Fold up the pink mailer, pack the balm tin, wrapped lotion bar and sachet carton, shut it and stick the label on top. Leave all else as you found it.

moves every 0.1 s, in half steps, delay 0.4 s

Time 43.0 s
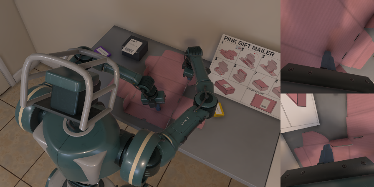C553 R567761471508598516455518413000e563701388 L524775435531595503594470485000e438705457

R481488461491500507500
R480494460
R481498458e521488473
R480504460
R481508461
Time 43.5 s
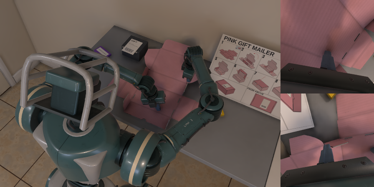C553 R564756464505599510454511412000e566698383 L524775435531595503594470485000e438705456

R482512464
R483514466496500500500
R485516467
R485516467
R486516468
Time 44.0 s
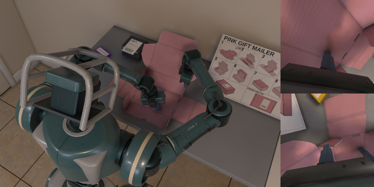C553 R559754454504599509454510412000e572696376 L524775435531595503594470484000e438705456

R485518470 L497510501502502501540
R489520475 L487484499515504502500
R491520483 L472454497528506503500
R496516491 L455434497534508502500
L444434499536510503500
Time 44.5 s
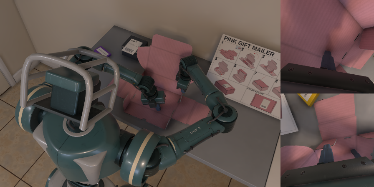C553 R555757447504600509454510412000e574697370 L524775435531595503594470484000e438705457

L437442500535510504500
L433448499535508504500
L427456505536508503500
L423466512536508503500
L421482518535508504500
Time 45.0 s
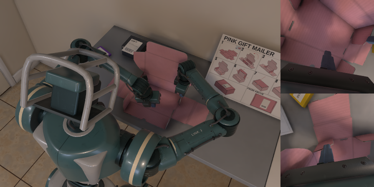C553 R553758444504600508454509412000e575698369 L514762434530592525593477471006e435689457

L421496527535508504500
L420506532535508504500
L427510533533508503500
L454508522520506502500
hold
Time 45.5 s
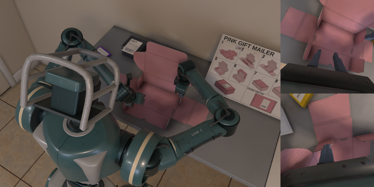C553 R553758444504600508454509412000e575698369 L495753436531581550591491459040e428678457

hold
hold
hold
hold
L501500498
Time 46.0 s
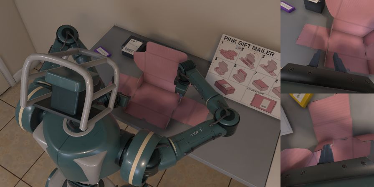C553 R553758444504600508454509412000e575698369 L482755441533571563589500454040e425677458

hold
hold
hold
L502522504513500494500
L503542507523500488480
L506554506518500490500
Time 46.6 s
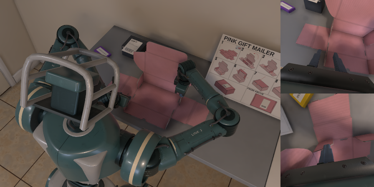C553 R553759444504600508454509412000e575698369 L483754441532571563589500454040e426677458

L507548509
L505532508
hold
hold
L500500500500500500480
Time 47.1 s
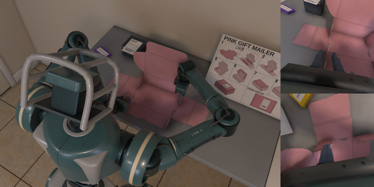C553 R553759443504600508454509412000e575698369 L484764442536561570589500454022e434686457

hold
hold
hold
hold
hold
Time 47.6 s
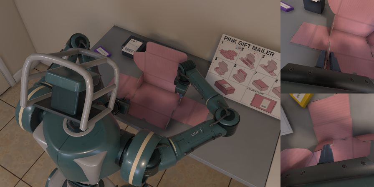C553 R553759443504600508454509412000e575698369 L484765442536561570589500454007e435687457

L499500502498500503500
L501498505487500511500
L504494512474500517500
L505494515465498519500
L505496515464498518500
L505496515464498518500
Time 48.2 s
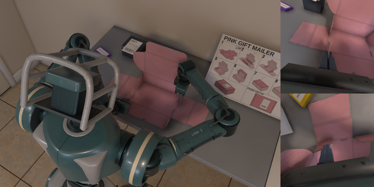C553 R553759443504600508454509412000e575698369 L484765442536564568589500453003e433685458

L506496517463500520500
L508498519463498520500
L509500517464498518500
L510502515465498519500
L509502517464500521500
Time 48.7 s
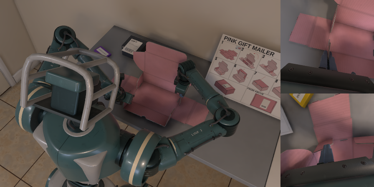C553 R553759443504600508454509412000e575698369 L486763446523587544588500453003e419679460

L507504516463500520500
R502506501500500500518 L507506516464498518500
R499504502497500501500 L507508516465498519500
R498502503496500502500 L507508516464500521500
L509510517464500521500
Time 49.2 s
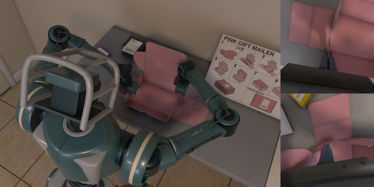C553 R553759443504600508454509412000e575698369 L488763451508599514588500453003e416681462

R499508502497500501508 L509514517468500518500
R499508497 L510520518481500512500
R498510496497498501509 L513528522
R497510493 L513536524
R497510493 L512542523
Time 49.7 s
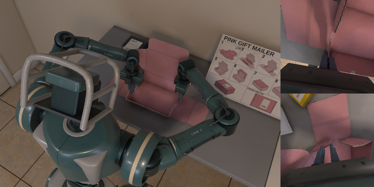C553 R553758443503600507453508412025e575697370 L489764455491598482589499454003e422691462

L508546519
L504544512e508516498
L502536504
hold
L498520496
